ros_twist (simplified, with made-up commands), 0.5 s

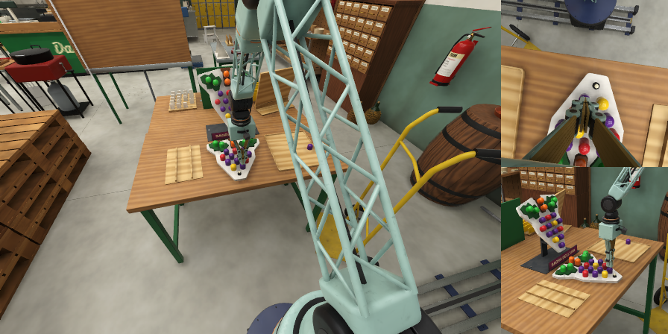R 809 55 898, 0 0 -100, 0 100 0, 0. Camera 60 191 1591, 69 -17 -70, -23 -97 0

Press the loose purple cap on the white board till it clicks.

twist: {linear: {x: 0.000, y: 0.000, z: -0.034}, angular: {x: 0.00, y: 0.00, z: 0.00}}
gripper: {position: 0.000}
